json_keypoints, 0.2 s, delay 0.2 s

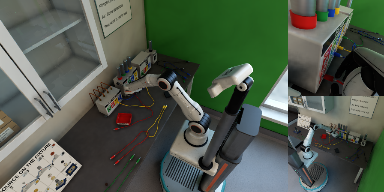R 753 -174 874, 34 0 -94, 0 -100 1, 6, tips 25 47 154, 25 87 156, 9 61 103, -14 57 92, -31 56 83. Base. Camera -7 683 2049, 39 -55 -73, -86 -51 -7
{"arm": {"points": [712.4, -173.6, 987.0, 753.1, -161.3, 874.1, 753.2, -187.0, 874.3], "thumb": [24.5, 47.2, 154.3], "index": [25.0, 86.7, 156.2], "middle": [8.7, 61.5, 103.5], "ring": [-14.4, 56.7, 91.5], "little": [-30.6, 55.9, 83.4]}, "base": [0.0, 0.0, 0.000]}

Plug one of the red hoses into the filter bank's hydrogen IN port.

{"arm": {"points": [712.0, -174.1, 987.7, 752.2, -161.1, 874.5, 752.3, -188.1, 874.7], "thumb": [24.5, 46.0, 154.8], "index": [25.1, 88.0, 156.7], "middle": [8.8, 62.2, 105.7], "ring": [-14.1, 56.7, 93.4], "little": [-30.2, 56.1, 83.8]}, "base": [-0.4, -0.1, 0.000]}
